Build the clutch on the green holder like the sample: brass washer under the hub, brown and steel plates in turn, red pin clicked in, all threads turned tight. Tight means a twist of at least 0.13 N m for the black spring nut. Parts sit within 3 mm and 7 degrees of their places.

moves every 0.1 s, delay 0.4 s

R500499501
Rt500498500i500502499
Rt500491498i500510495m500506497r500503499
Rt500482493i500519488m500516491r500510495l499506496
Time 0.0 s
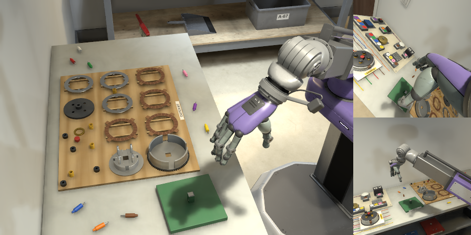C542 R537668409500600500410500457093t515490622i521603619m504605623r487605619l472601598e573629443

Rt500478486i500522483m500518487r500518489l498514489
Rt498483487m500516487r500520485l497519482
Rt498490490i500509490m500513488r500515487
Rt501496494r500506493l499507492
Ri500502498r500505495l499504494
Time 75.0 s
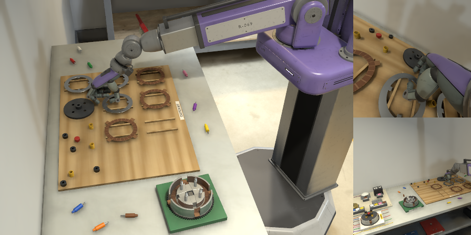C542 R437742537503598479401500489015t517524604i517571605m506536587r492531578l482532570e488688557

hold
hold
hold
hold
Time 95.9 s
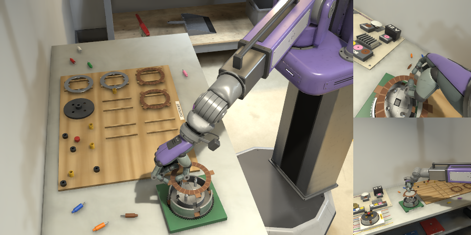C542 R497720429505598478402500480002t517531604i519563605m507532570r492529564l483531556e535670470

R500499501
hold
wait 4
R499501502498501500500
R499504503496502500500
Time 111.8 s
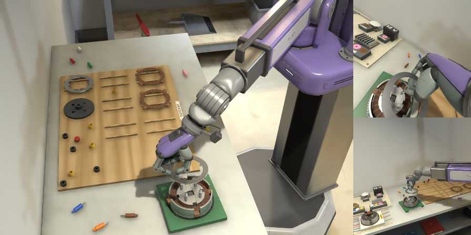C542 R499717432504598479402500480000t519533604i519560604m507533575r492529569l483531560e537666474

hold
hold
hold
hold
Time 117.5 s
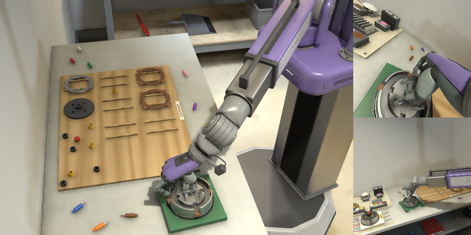C542 R500733430497599487401496488017t516522605i517573606m507534581r491531575l482531567e541681465

Rm500501503r500501504
hold
R500496500
R500487500
R499475504
R498465510500499500500l501500500
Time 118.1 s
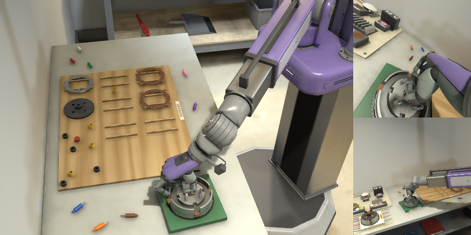C542 R500733430498599487401496488019t517522605i517574606m506537587r491531577l481532570e541681465

R493464524500497500500r500499498
R486471542499494500500
R478482556499491499500
R472491560499488499500
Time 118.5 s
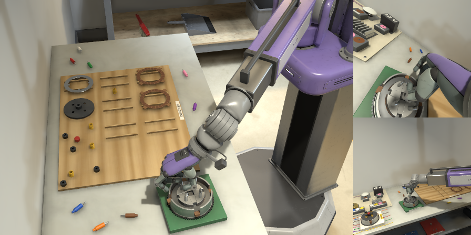C542 R500729430497599487401496488019t517522605i517574606m507537587r491532580l481532571e541677465

R468497561499486499500r500500499
R468499561498486499500
R470499562498486499500
R474499563499485499500
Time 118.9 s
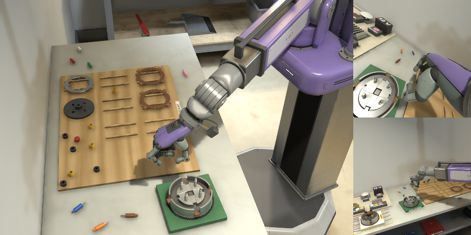C542 R493717447500599486402497479019t517521605i517574606m507537587r491531579l482532570e537667480

R477499564499485499500
R480499565499485499500
R481500565499486499500
R483500566500486498500
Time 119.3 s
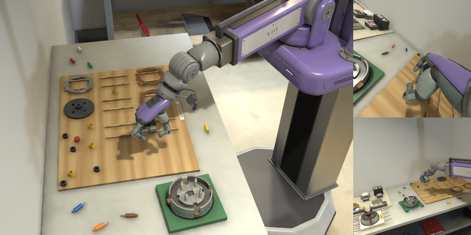C542 R481717471504599484408498460019t517522605i517574606m507537587r491531579l482532570e525667505

R484500566500486498500
R485501567500486499500
R488509564500487499500
R493520561500489498500
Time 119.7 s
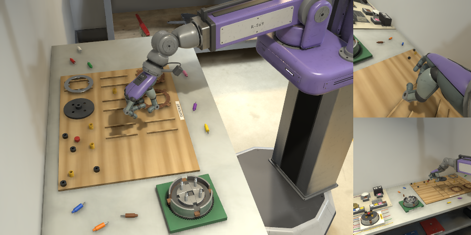C542 R474717496509598484418498443019t517521605i517574606m507537587r491531579l482532570e514667530

R500530550500490498500
R509537535501492499500
R513537519501494500500
R513531509
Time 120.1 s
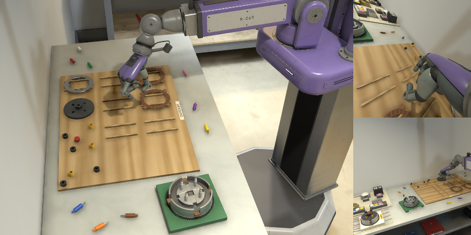C542 R469719521514598485429499429019t517521605i517574606m507537587r491531579l482532570e505668552

R509521503
R505510501
R502503500500499499500
R501500500
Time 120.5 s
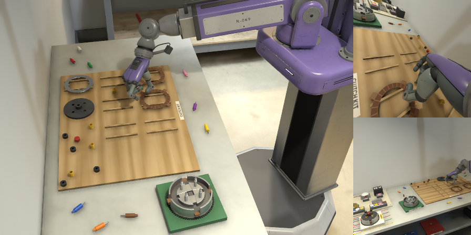C542 R472733534516598486437499423019t517521605i517574606m507537587r491531579l482532570e503679565

hold
hold
hold
hold
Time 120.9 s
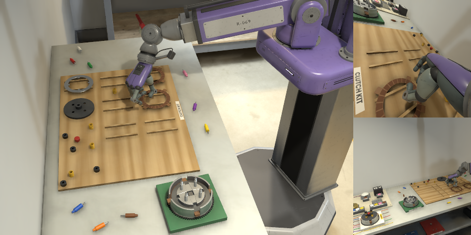C542 R474737534517598486437500422019t517521605i517574606m507537587r491531579l482532570e504683566

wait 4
R500500500
hold
hold
hold
R501501500
R501503500
R500505500
R500506500
R500506500
R501506500
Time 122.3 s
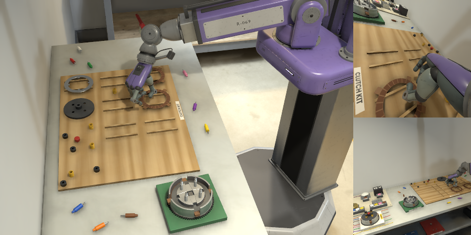C542 R474737534517598486437500422019t517521605i517574606m507537587r491531579l482532570e504683566

R500506501
R500506501
R500505501
R501505500
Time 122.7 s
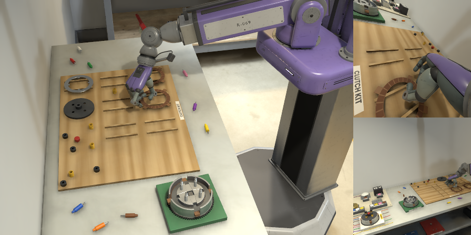C542 R474740534517598486438500422019t517521605i517574606m507537587r491531579l482532570e504685566

R500505500
R500505500
hold
R500499500
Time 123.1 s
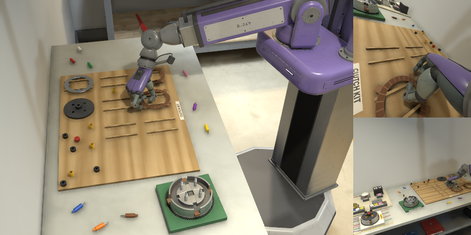C542 R474742534517598486437500422019t517521605i517574606m507537587r491531579l482532570e504688566

R500499500
hold
hold
hold
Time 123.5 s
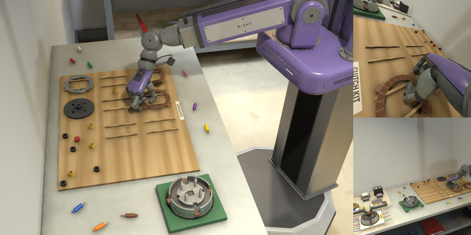C542 R474744534517598486437500422018t517522604i517574606m507537587r491531579l482532570e504689566

hold
Rt500503500i500496500
Rt501505500i501495500
Rt501504499i501495499
Rt501503499i501495499
Rt500503500i500495500
Rt500502500i500496500
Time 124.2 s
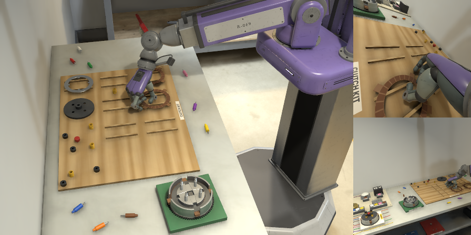C542 R473743534517598486437500422018t516522605i517573606m507537587r491531579l482532570e504688566

Rt500503500i500495499
Rt501503500i501495499
Rt501504500i501495499
Rt500504500i501495499
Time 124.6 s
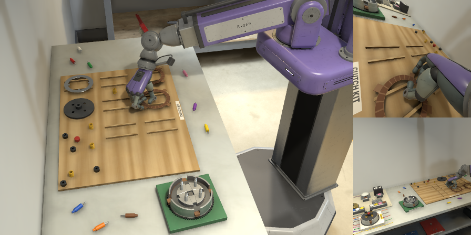C542 R473743534517598486437500422011t517526604i518567605m507537587r491531579l482532570e504688566

Rt500501499i500498499m500499499r500500499
Rt500503498i500496497m500498496r500499496l501500498
R501501500t500504498i501495497l501499496
Rt500505498i501493497m500498496r500499496l502499496
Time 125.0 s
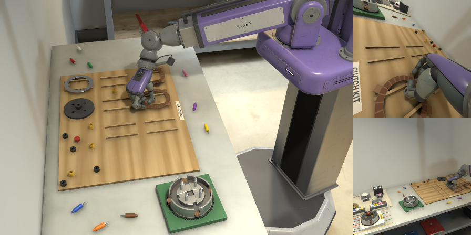C542 R473743534517598486437500422005t518529604i519562605m507537587r491531579l482532570e504688566

Ri501493497m500498496r500499496l501499496
R500500500m500498496r500499496l501499496
Rm500499496r500499496l501499496
Rm500499496r500499496l501500496
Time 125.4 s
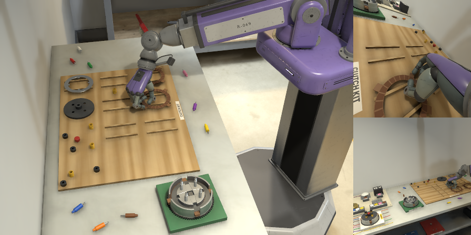C542 R474743534517598486437500422003t518531604i518563605m507535584r491531576l483532567e504688566

Rm500499496r500499496l501500497
Rm500499496r500499496l500500497
Rm500499496r500499496
Rt499503498m500499496r500500496l500501498
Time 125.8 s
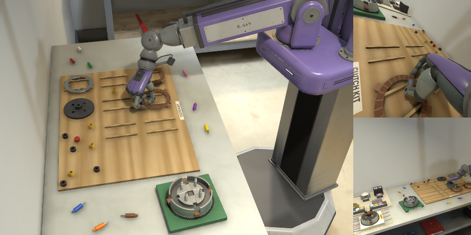C542 R474743534517598486437500422002t518531604i518563605m507533579r491529572l484530562e504688566

R500498500
R500496500m500500498r500500497
R500493500
R500490500500501500500m500501498r500500497
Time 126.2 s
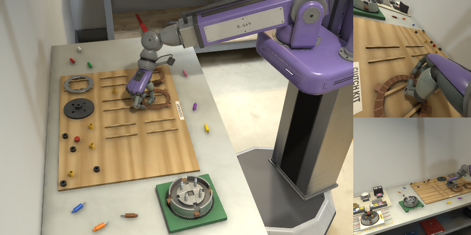C542 R474743534517598486437500422001t518531604i518563605m507532574r492528568l483530558e504688566

R497485500
R495481499500502500500
R492474497500502500500
R491467494500503500500
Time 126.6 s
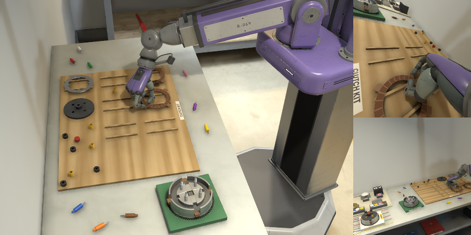C542 R473742534517598486437500422001t518531605i518563605m507532571r492528566l483531557e504687566

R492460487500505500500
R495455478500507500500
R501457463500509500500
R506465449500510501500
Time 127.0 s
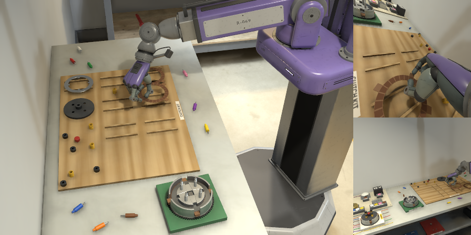C542 R472735533517598486436500423002t518531605i518563605m507532570r492528565l483531556e503682565

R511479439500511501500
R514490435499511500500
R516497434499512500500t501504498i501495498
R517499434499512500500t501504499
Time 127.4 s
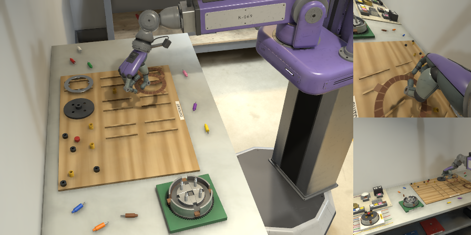C542 R470717522515598485428501430002t518531605i518563605m507532570r492528565l483531556e503668558

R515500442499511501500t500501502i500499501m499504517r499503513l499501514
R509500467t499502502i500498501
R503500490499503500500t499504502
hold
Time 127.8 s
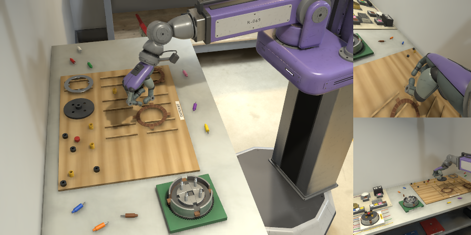C542 R475713497513598483418501442000t518535602i520555602m507532570r492528565l483531556e511664537

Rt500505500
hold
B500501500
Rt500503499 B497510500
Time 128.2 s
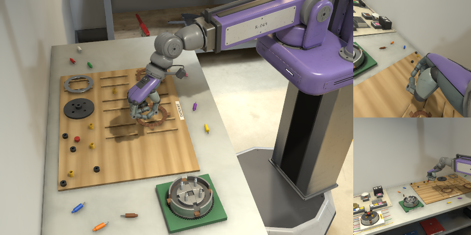C542 R478713485511598482414500449000t517539604i520553603m506536586r491531578l482532569e517664523

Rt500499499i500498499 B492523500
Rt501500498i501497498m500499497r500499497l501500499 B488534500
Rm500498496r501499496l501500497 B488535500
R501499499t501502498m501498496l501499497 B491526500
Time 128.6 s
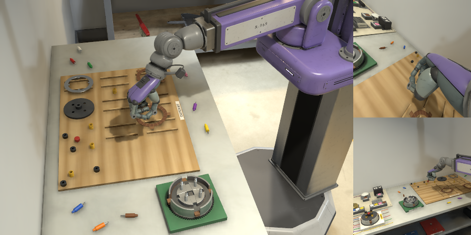C542 R478713485511598481414500449000t517541605i520553603m506536587r491532578l482532570e516664523

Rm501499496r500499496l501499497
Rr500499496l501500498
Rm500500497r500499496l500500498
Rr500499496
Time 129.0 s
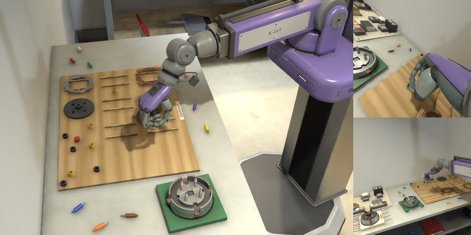C542 R488713475511598482414500449000t518540604i520552602m506535584r492531576l483532567e525664515

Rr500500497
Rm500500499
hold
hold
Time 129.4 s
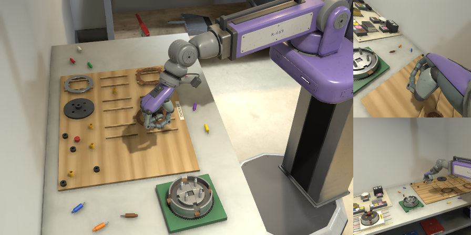C542 R488713474511598481414500449000t518540604i520552602m507534580r492530572l483531564e527664513

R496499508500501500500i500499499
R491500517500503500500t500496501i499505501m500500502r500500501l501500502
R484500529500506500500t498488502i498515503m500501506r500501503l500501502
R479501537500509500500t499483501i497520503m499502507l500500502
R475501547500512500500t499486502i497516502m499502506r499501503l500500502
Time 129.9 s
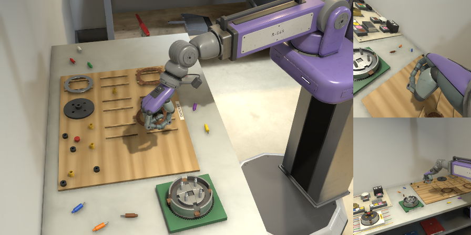C542 R488713474511598482414500449000t518540604i520552602m507534579r492530571l482531563e527664512

R472501555500516500500t500492501r499501503l500501502
R472502559500518500500t500497499l500501502
R473505559500519501500r500500502l500501502
R476516557501520501500l500501502
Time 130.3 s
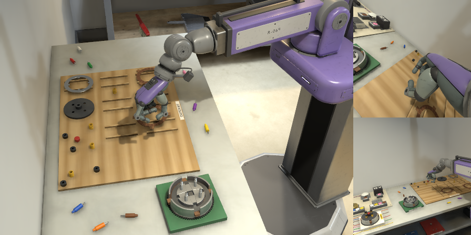C542 R482714485509598480410500457010t516527605i518568605m506535585r492531574l482531565e524664519

R479528552501519500500r500500501
R487540539501516500500l500500503
R494544525501512501500l500500501
R500540512501508501500l500500501
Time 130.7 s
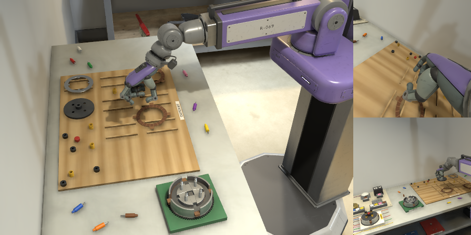C542 R471715508504597478402500480017t516522604i517573605m506536587r491531577l482532568e520665533

R501530505501505500500l500500501
R501518502
R500508501
hold
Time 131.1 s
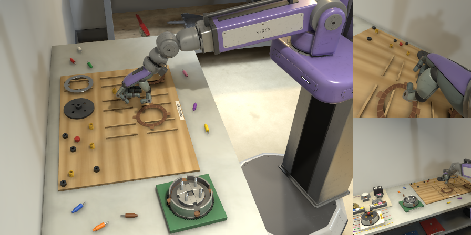C542 R466731521500597478400500500018t516522604i517573605m506536587r491532578l482532569e518676541

hold
R501499500
hold
hold
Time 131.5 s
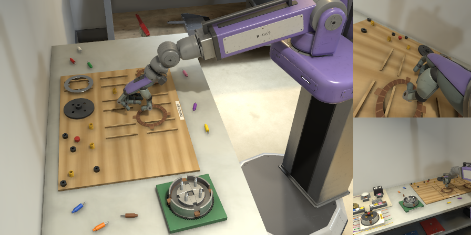C542 R466737522500598478400500503018t516522604i517573605m506536587r491532578l482532570e518683541

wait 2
R500501500
R500503500
R500505501
R500505501
R501506501
R501506500499500500500
R501506500
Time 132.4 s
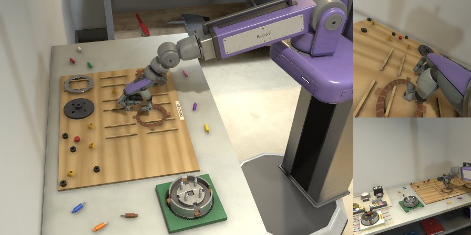C542 R466738522500598479400500503018t516522604i517573605m506536587r491532578l482532570e518684540

R500505501
R500505501
R500506501
R500506500
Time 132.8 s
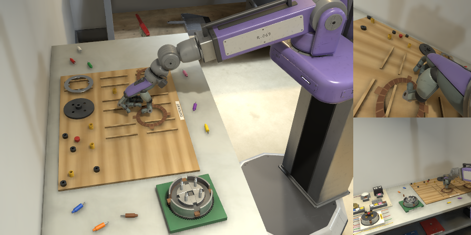C542 R466740522500598478400500503018t516522604i517573605m506536587r491532578l482532570e518686540

R501506500
R501506500
R501505501
R500499501
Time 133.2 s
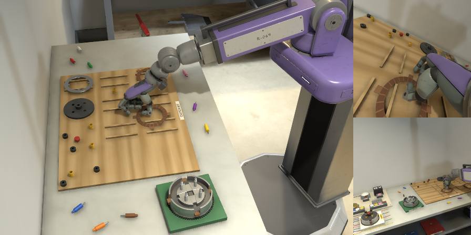C542 R466743522500597478400500503018t516522604i517573605m506536587r491532578l482532570e518688541

hold
hold
hold
hold
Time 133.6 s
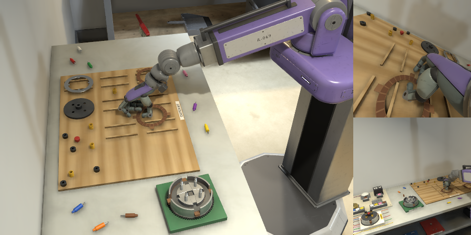C542 R466745522499597478400500503017t517522604i517573605m506536587r491532578l482532570e518690541

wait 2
Rt501504500i501496500
Rt501505500i501495500
Ri501495500
Ri500495500
Rt500502500i500495500
Ri500495499
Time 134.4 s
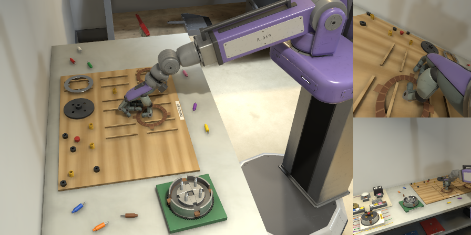C542 R466745522500597478400500503017t517522604i517573605m506536587r491532578l482532570e518689541

Rt500503500i501495499
Rt500503500i501495499
Rt500504500i501495499
Rt500499499i500499499
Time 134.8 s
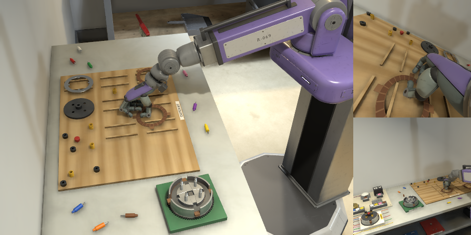C542 R466745522500597478400500503009t517528604i518566605m506536587r491532578l482532570e518689541

R500500500t500502498i500497498m500499498r500499497l501500499
R500501500t501504497i501495497m501498496r500499496l501499496
Rm501498496l502499496
Rt500505498i501494498m500498496r500499496l502499496
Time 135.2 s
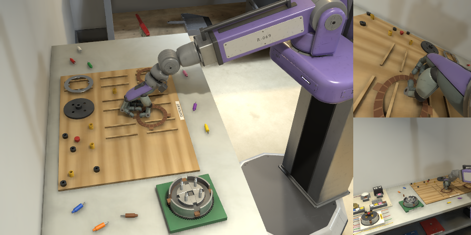C542 R466745522500597478400500503004t517530605i519562605m506536587r491532578l482532570e518689541

Rm500498496r500499496l502500496
R500501500t498504497i501494497m500498496r500499496l501499496
Rt498504497m500499496r500499496l501499496
R501500500m500499496r500499496l500499496
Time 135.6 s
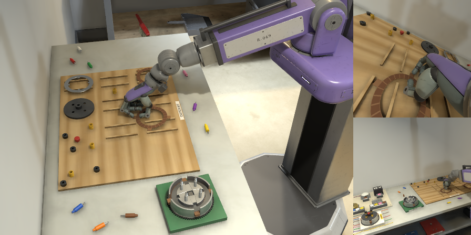C542 R466745522500597478400500503003t519530604i519562604m506535584r491531576l482532567e518690540

Rm500499496r500499496
Rm500499496r500499496
R500501501m500500496r500500496l500501499
Rr500500496l500501499
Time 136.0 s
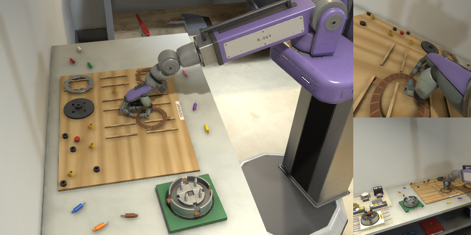C542 R466745522499597478400500503001t519531605i519562605m507532579r491530572l484530561e518690540

hold
R500500500m500501498r500500496
hold
hold
R500498501
